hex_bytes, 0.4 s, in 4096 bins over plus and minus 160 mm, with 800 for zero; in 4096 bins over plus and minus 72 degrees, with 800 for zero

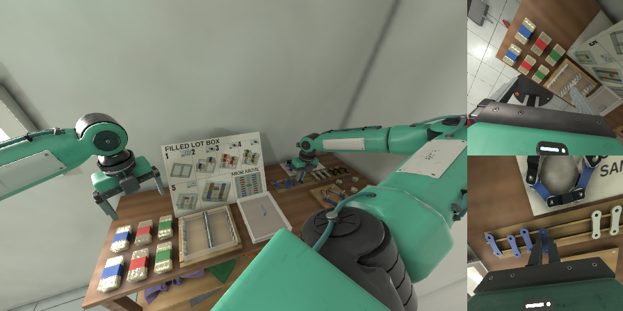R 334 551 578, 0 100 0, 97 0 23, 12. L -260 353 276, 0 100 0, 73 0 69, 110. Base. Camera 587, 0 58 81, 100 0 0

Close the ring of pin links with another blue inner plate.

6D592F6467FD805588FFF800800800800800800000800800800
